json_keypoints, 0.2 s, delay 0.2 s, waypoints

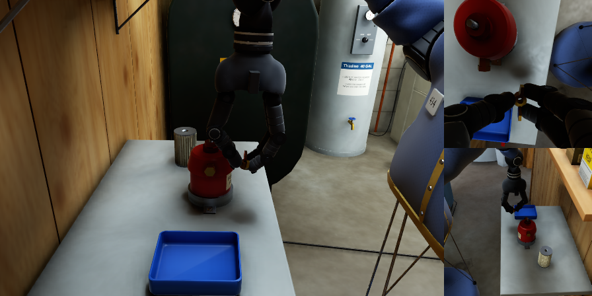R 515 91 133, 2 5 -100, -99 -12 -3, 6, tips 0 -15 176, 15 14 177, -15 14 177. Camera 511 631 389, 7 -91 -41, -100 -9 2
{"arm": {"points": [511.9, 85.6, 252.9, 527.7, 92.9, 133.5, 501.6, 89.6, 132.7], "thumb": [0.0, -14.9, 175.7], "index": [15.2, 14.0, 176.9], "middle": [-15.2, 13.8, 177.0]}}

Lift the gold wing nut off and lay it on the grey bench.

{"arm": {"points": [505.5, 93.1, 172.1, 517.0, 102.0, 52.5, 497.6, 97.2, 52.0], "thumb": [0.0, -10.0, 173.6], "index": [15.2, 10.2, 175.5], "middle": [-15.2, 10.0, 175.5]}}
